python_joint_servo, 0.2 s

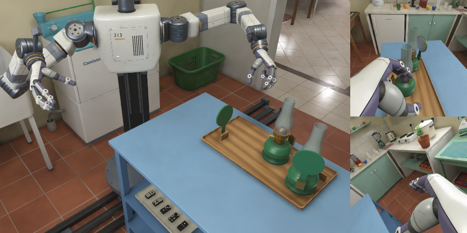R joints 43 52 -11 122 61 -72 91, 566 -225 1200, 37 80 -47, 90 -44 -4, 96, tips 15 -12 123, 21 106 124, 4 106 125, -13 107 122, -28 104 102. L joints 80 114 -76 121 87 -40 64, 438 490 1098, 42 -48 -77, -77 -64 -2, 52, tips 15 -13 124, 24 -80 125, 6 -81 125, -10 -41 66, -21 -39 59. Torso joints 697. Base. Camera 1457 0 1729, -80 12 -59, 15 99 0
right.servo_j([0.745, 0.916, -0.185, 2.125, 1.065, -1.256, 1.583])
right.gripper.move(0.096)
right.move_thumb(0.015, -0.012, 0.123)
right.move_index(0.021, 0.106, 0.124)
right.move_middle(0.004, 0.106, 0.125)
right.move_ring(-0.013, 0.107, 0.122)
right.move_little(-0.028, 0.104, 0.102)
left.servo_j([1.401, 1.998, -1.331, 2.104, 1.523, -0.694, 1.110])
left.gripper.move(0.052)
left.move_thumb(0.015, -0.013, 0.124)
left.move_index(0.024, -0.080, 0.125)
left.move_middle(0.006, -0.081, 0.125)
left.move_ring(-0.010, -0.041, 0.066)
left.move_little(-0.021, -0.039, 0.059)
torso.move(0.697)
base.move(0.000, 0.000, 0.000)

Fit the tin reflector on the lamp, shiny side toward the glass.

right.servo_j([0.744, 0.915, -0.186, 2.126, 1.063, -1.255, 1.584])
left.servo_j([1.427, 2.096, -1.465, 2.216, 1.555, -0.585, 1.007])
left.move_index(0.024, -0.081, 0.125)
